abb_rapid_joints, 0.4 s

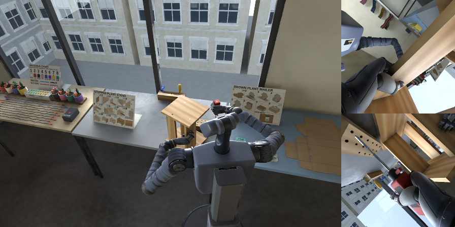R joints 50 41 -53 98 68 -25 -106, 680 -100 1052, 98 18 -8, -20 94 -28, 0, tips 24 33 125, 21 47 113, 5 33 94, -8 32 94, -26 43 104. L joints -2 37 -13 110 -46 54 -9, 458 113 1002, 76 -60 25, 62 78 0, 11, tips 16 -32 124, 22 -58 125, 4 -59 125, -12 -58 121, -26 -57 108. Torso joints 717. Base. Camera -663 232 2225, 74 1 -67, -6 -100 -8
T_ROB_R: MoveAbsJ [50.1,41.0,-52.5,97.8,68.1,-25.0,-106.5], vmax, fine, tool0;
T_ROB_R: g_MoveTo 0.0;
T_ROB_R: Set_thumb [23.5,33.4,124.6];
T_ROB_R: Set_index [20.7,47.3,112.7];
T_ROB_R: Set_middle [5.4,32.9,94.4];
T_ROB_R: Set_ring [-7.8,31.6,94.0];
T_ROB_R: Set_little [-26.5,42.9,103.7];
T_ROB_L: MoveAbsJ [-2.1,36.6,-12.6,109.9,-45.6,54.2,-9.0], vmax, fine, tool0;
T_ROB_L: g_MoveTo 11.3;
T_ROB_L: Set_thumb [15.7,-32.2,124.2];
T_ROB_L: Set_index [21.7,-58.4,125.1];
T_ROB_L: Set_middle [3.5,-58.6,125.0];
T_ROB_L: Set_ring [-12.0,-58.3,120.8];
T_ROB_L: Set_little [-26.5,-56.7,108.4];
Set_torso [717.1];
Set_base [0.0,0.0,0.0];

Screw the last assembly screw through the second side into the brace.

T_ROB_R: MoveAbsJ [51.0,41.2,-52.1,98.4,68.0,-26.3,-105.2], vmax, fine, tool0;
T_ROB_R: Set_thumb [20.2,53.7,119.3];
T_ROB_R: Set_index [19.4,32.9,104.2];
T_ROB_R: Set_middle [6.1,26.0,77.7];
T_ROB_R: Set_ring [-5.9,25.0,84.7];
T_ROB_R: Set_little [-16.8,35.7,98.3];
T_ROB_L: MoveAbsJ [-2.6,36.5,-12.5,110.2,-45.7,53.6,-8.9], vmax, fine, tool0;
T_ROB_L: g_MoveTo 0.0;
T_ROB_L: Set_thumb [22.6,-84.1,88.2];
T_ROB_L: Set_index [18.8,-30.6,110.4];
T_ROB_L: Set_middle [4.8,-47.6,120.8];
T_ROB_L: Set_ring [-11.6,-54.2,119.4];
T_ROB_L: Set_little [-26.0,-55.4,108.1];
